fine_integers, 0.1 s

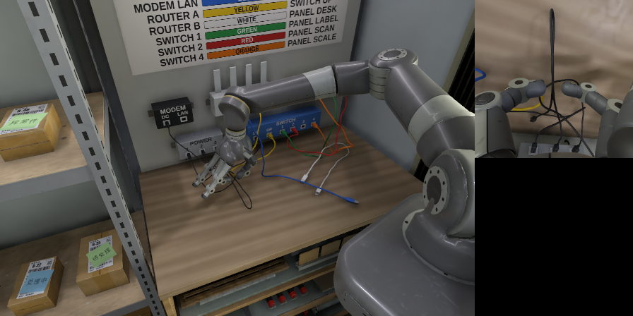R 646 44 70, 4 7 -100, 3 100 7, 22, tips 0 -24 158, 30 124 158, 0 21 160, -30 125 157. Base. Camera 2 438 711, 68 -44 -59, -56 -82 -4
64556,4365,7045,462,31004,1054,2164,0,-2353,15807,3034,12376,15791,0,2141,15990,-3034,12480,15695,0,0,0

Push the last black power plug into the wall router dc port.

64579,4331,6812,452,30980,1061,2215,0,-2344,15743,3034,12514,15732,0,2114,15994,-3034,12475,15703,8,0,1
